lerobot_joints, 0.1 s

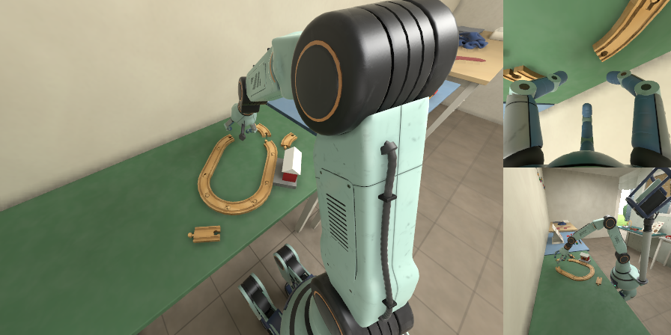R joints 17 9 101 12 22 -47, 595 -168 71, 56 -15 -82, 79 41 46, 67, tips 0 -42 146, 36 21 147, -36 21 146. Torso joints 24. Base. Camera 83 163 504, 52 -40 -76, -61 -79 0
{"j1.pos": 17.4, "j2.pos": 9.2, "j3.pos": 100.9, "j4.pos": 11.7, "j5.pos": 21.7, "j6.pos": -46.6, "grip.pos": 47, "thumb_x.pos": 0.0, "thumb_y.pos": -41.9, "thumb_z.pos": 146.1, "index_x.pos": 35.5, "index_y.pos": 20.9, "index_z.pos": 146.5, "middle_x.pos": -35.8, "middle_y.pos": 20.7, "middle_z.pos": 146.2, "t1.pos": 24.2, "forward.pos": 0.0, "left.pos": 0.0, "turn_left.pos": 0.0}

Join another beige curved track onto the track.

{"j1.pos": 21.8, "j2.pos": 10.1, "j3.pos": 99.5, "j4.pos": 13.4, "j5.pos": 23.5, "j6.pos": -52.4, "grip.pos": 47, "thumb_x.pos": 0.0, "thumb_y.pos": -41.8, "thumb_z.pos": 146.1, "index_x.pos": 35.2, "index_y.pos": 21.1, "index_z.pos": 146.4, "middle_x.pos": -36.0, "middle_y.pos": 20.9, "middle_z.pos": 146.2, "t1.pos": 24.2, "forward.pos": -0.1, "left.pos": -0.1, "turn_left.pos": 0.0}
